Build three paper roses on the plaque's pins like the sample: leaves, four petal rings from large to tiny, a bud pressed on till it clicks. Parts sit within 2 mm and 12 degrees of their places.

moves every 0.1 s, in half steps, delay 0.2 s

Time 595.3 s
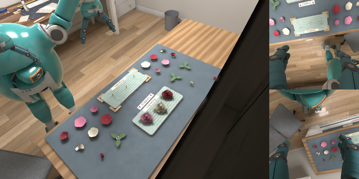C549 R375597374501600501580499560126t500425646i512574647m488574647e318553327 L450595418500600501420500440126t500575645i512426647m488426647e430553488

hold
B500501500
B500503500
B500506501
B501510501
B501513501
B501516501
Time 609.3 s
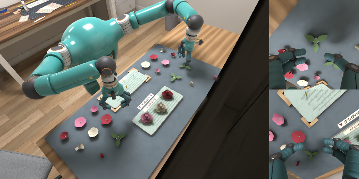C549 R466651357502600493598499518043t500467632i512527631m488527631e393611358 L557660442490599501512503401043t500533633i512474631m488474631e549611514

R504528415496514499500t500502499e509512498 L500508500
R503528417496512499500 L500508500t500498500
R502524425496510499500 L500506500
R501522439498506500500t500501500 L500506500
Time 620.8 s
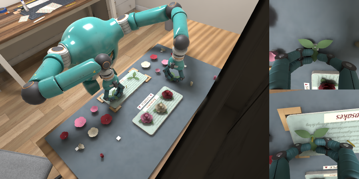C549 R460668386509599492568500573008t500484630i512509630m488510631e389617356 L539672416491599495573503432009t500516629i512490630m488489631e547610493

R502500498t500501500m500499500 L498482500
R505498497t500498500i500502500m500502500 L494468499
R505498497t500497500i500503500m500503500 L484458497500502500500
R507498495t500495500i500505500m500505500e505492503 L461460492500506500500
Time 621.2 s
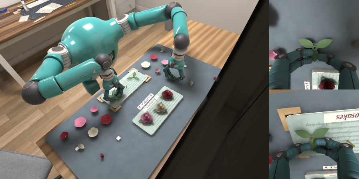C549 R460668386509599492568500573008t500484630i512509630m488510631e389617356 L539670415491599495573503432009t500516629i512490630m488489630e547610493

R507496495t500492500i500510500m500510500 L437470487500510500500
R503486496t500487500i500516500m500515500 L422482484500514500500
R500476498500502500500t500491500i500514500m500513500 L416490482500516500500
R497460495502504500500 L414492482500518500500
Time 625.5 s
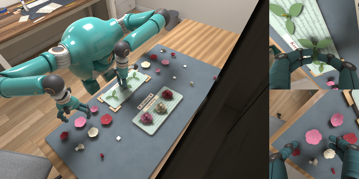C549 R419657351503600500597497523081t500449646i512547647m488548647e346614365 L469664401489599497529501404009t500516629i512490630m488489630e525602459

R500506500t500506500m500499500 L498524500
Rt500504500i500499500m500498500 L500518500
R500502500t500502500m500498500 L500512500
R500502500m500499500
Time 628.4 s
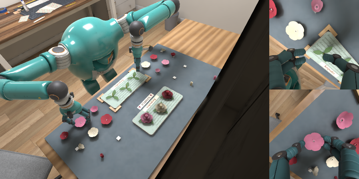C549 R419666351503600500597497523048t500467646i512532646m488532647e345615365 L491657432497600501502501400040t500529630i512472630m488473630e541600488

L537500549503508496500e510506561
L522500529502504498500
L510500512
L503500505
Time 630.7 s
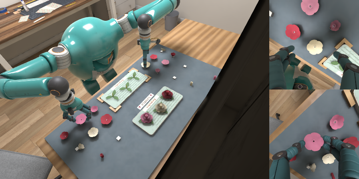C549 R422661353503600500597497523047t500467646i512531647m488531646e348615364 L503658448500600503491503400102t500560646i512442647m488442647e546603508

R568492557 L500508500t500493500i500504500m500504500
R568494555 L500508500t500492500i500504500m500503500
R566494555500498500500 L500508500t500501500i500501500m500501500
R564492554 L500508500t500502500i500503500m500503500
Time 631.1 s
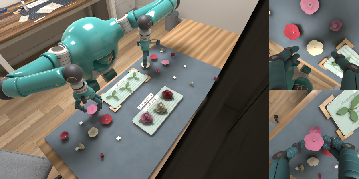C549 R435657365502600500597498523047t500467646i512531647m488531646e361613360 L503659448500600503491503400083t500553646i512453647m488453647e546603507

R562492554 L500506500t500497500i500501500m500501500
R556494546e564488499 L500504500
R545496538 L500504500t500496500i500501500m500502500
R531496527 Li500502500
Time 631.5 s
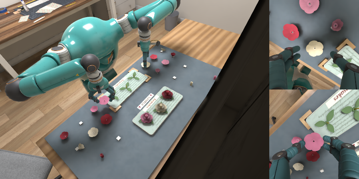C549 R449656376502600500597498523046t500467646i512531647m488531646e378612357 L503661448500600503491503400080t500552646i512455647m488455647e546603507

R519498516500498498500 L500502500i500501500m500501500
R509500506 Lt500498500i500501500m500501500
Lt500499500
Lt500498500i500499500m500499500
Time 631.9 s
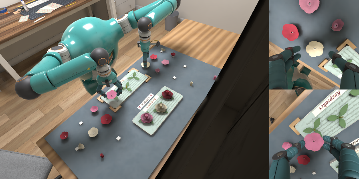C549 R456655382502600500597498524046t500467646i512531647m488531646e387610357 L503661448500600503491503400075t500548646i512456647m488456647e546604507

hold
R500500502 L500502500t500497500i500504500m500504500
R499500506 L500510498t500496500
R498502512 L500520498
R496504520 L500526500t500496500i500505500m500505500
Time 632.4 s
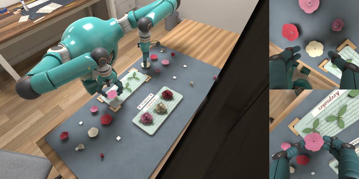C549 R457655383503600501597497524046t500467646i512531647m488531646e387611357 L503662448500600502491502400072t500546646i512457647m488457647e546604507

R495508523 L500524500t500496500i500505500m500505500
R495508522 L500516500t500496500i500505500m500505500
R496510518 L500508498t500495500i500505500m500505500
R498510512 Lt500495500i500505500m500505500
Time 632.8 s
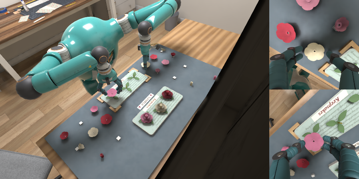C549 R456656387503600500597497524046t500467646i512531647m488531646e387610357 L503667448500600503491503400061t500541646i512462647m488463647e547606507

R499508506 Lt500495500i500505500m500505500
R500508502 L500500500t500494500i500506500m500506500
R500510500 Lt500494500i500506500m500506500
R500512498 Lt500498499i500501499m500501499
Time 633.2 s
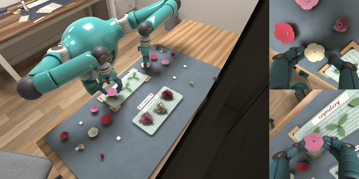C549 R456658389503600500597497524046t500467646i512531647m488531646e388611357 L503667448500600503491503400051t500536646i512468647m488468647e547606506

R500512500 Lt500497499i500502499m500502499
R500508500
hold
hold
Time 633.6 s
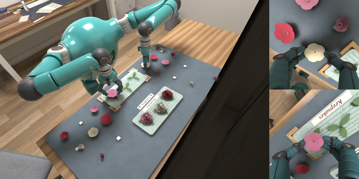C549 R456661389502600500597497524046t500467646i512531647m488531646e388612357 L503667448500600503491503400049t500534646i512469647m488469647e547606506

hold
R500510500t500502500i500499500m500499500 L500490500
R498516500t500501500i500499500m500499500 L496480497
R498512500t500498500i500502500m500502500 L485468483
R500502500t500497500i500503500m500503500 L474462466
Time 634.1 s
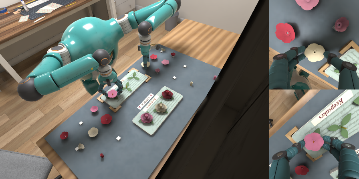C549 R456662389502600501597498524047t500467646i512531647m488531646e388613357 L503666448500600503491503400048t500534646i512469646m488469646e547606506

R500490498t500495500i500505500m500505500 L460468447
R501480496t500492500i500508500m500508500 L447478432e473476413
R498470481t500489500i500511500m500512500 L442486426e464476407
R494468462 L440490426
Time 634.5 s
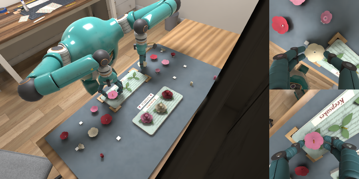C549 R456662389502600500597498524053t500464646i512534647m488534646e388613357 L496659439500600503491503400048t500534646i512469646m488469646e545602497

R491478435i500506500e469492502 L440494426
R489496416500502500500 L442498425
R487506405 L442498425
R487512405 L442498426
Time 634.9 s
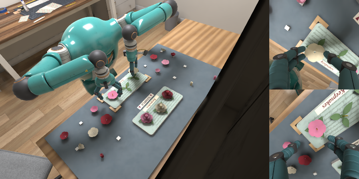C549 R454656379503600501597497524073t500454646i512544647m488544646e384611357 L483657423500600503491503400048t500534646i512469646m488469646e536599477

R487512414500502500500 L448498436e448496438
R489510426 L456500446e453496451
R492508449 L469500461
R496506471 L483500476
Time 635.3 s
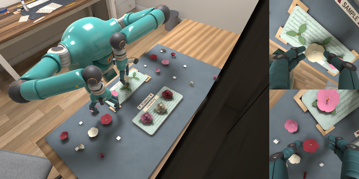C549 R452658361503600501597497523074t500454646i512544647m488545646e378614356 L472657409501600503491503400048t500534646i512469646m488469646e525598461

R499502485 L494498491
hold
L500500500
hold
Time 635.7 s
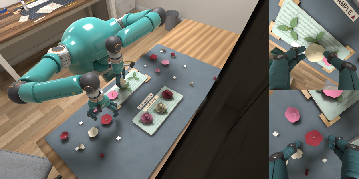C549 R451659353503600501597497523074t500454646i512544647m488545646e376615356 L468657403501600503491503400048t500534646i512469646m488469646e520598456

R500502500t500503500i500496500m500495501
R500512502t500504500i500495500m500495501 L506502499
R500522502m500495500 L513502499
R500526502t500504500i500495500m500495500 L521504498
R500526502t500504500i500495500m500495500 L525508497
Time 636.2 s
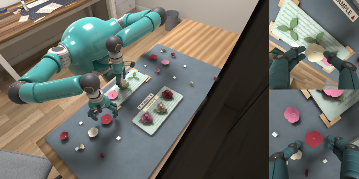C549 R451661353503600501597497523068t500457646i512541647m488541647e376616356 L469657403500600502491502400047t500534646i512469646m488469646e520598456

R500518500t500505500i500495500m500495500 L523510499
R500508500t500505500i500495500m500495500 L517510497
R500502500t500505500i500495500m500495500 L511510498
Rt500505500i500495500m500495500 L504508499
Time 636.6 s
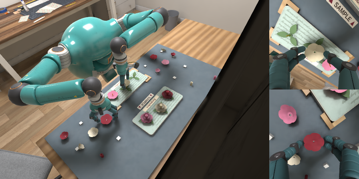C549 R451666353503600501597497523058t500461646i512536647m488536647e376618356 L473659403500600502491502400047t500534646i512469646m488469646e522600457

Rt500506500i500495500m500494500 L502508500
Rt500506500i500495500m500494500 L500510500
Rt500502499i500499499m500498499 L500512500
Rt500503499i500498499m500498499 L500512500
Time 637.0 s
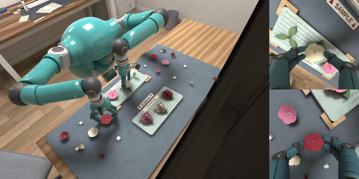C549 R451666354503600501597497523050t500465646i512532647m488532647e376618356 L474660403500600502491502400047t500534646i512469646m488469646e523601458

L500508500
Ri500499500
hold
hold
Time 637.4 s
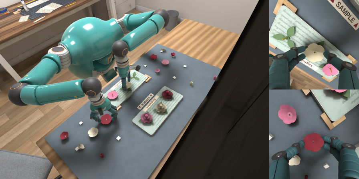C549 R451666354503600501597497523048t500466646i512531646m488531647e376618356 L474663403500600502491502400047t500534646i512469646m488469646e524602457

R500494500 L500510500t500499500i500501500m500501500
R502486502 L500518500t500499500i500501500m500501500
R506476509 L500514500t500502500i500498500m500498500
R512470519 L500502500t500503500i500497500m500497500
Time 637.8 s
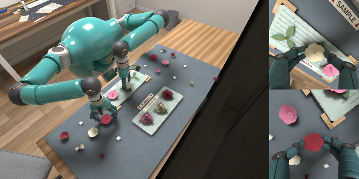C549 R451665354503600501597497523048t500466646i512531647m488531647e376618356 L474664403500600502491502400048t500534646i512469646m488469646e524602457

R521472537e524482503 L500488502t500505500i500495500m500495500
R528478551e532484503 L503476505i500494500m500494500
R534484560e540488502 L517468524500506500500
R537490565e544490503 L531466545500514500500
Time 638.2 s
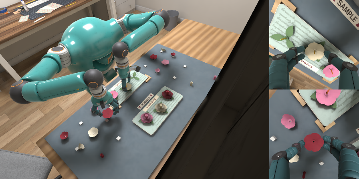C549 R454659359503600501597497523048t500467646i512531647m488531647e379615356 L474663403501600502491503400054t500537646i512466646m488466646e524603457

R537492567e546488506 L545478567500522500500
R535492567500498500500 L553490579500530500500
R537494565 L555498579502534500500
R537496565 L550500574502534500500e544506575
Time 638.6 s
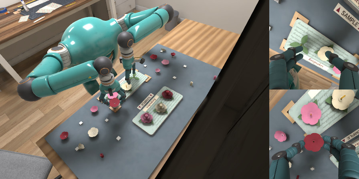C549 R462657373502600501597497523048t500467646i512531647m488531647e388613357 L482658414501600502479502402059t500539646i512463646m488463646e530600466

R535498565500498500500 L547500567502536500500e536504573
R535496565i500498500m500498500 L546498565500536498500
R537498567 L544500564500536498500
R537500567 L544500564500534500500
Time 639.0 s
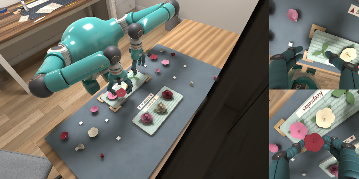C549 R470656387502600500597498524048t500467646i512531647m488531647e399611359 L493658429501600502454503411059t500539646i512462646m488462646e540602483

R535500565500498498500 L546500565502534500500
R535498565e553486528 L545498567502536498500
R536498563 L548498571502536498500
R534500560 L551500576500534500500e502510607
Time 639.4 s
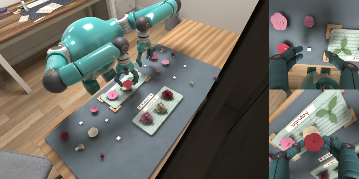C549 R478656402503600500597497525047t500467646i512531647m488531647e412609363 L503657443502600502432503427059t500539646i512462646m488462646e546605499

R528500551502498500500 L550500574500530500500
R522500541 L545498567500526500500
R515500528 L535498548502518498500
R509500516 L521500529502508498500
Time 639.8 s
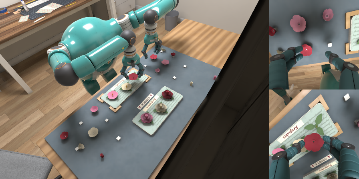C549 R484656414502600501597498526047t500467646i512531647m488531647e422607369 L513657459503600501417503445059t500539646i512462646m488462646e547608521

L510500512
L503500505500500500500
R500500500 L500500500
hold
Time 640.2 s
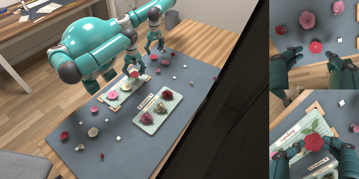C549 R486656417502600501597497526047t500467646i512531647m488531647e426607372 L517657465503600502413504450059t500539646i512462646m488462646e545609532

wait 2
R500500500498500500500 Lt500502501i500498501m500498501
Lt500511502i500489502m500489502
Lt500523502i500477502m500477502
Lt500528501i500473501m500473501
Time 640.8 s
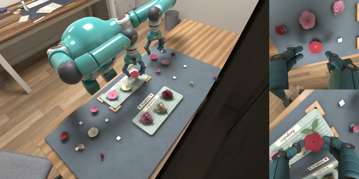C549 R486656417503600501597497526047t500467646i512531647m488531647e426607372 L517657465503600502413504450060t500539646i512462647m488462647e545609532

Lt500524498i500474498m500474498
Lt500514498i500483498m500483498
Lt500508498i500491498m500491498
hold
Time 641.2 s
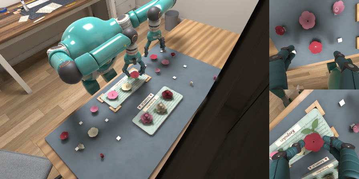C549 R486656417503600500597497526047t500467646i512531647m488531647e426607372 L517657465503600502413504450115t500567648i512435649m488435649e545609532

hold
R499500506 Lt500489500i500508500m500508500
R496502511 L500502500i500512500m500512500
R494504519 Lt500490499
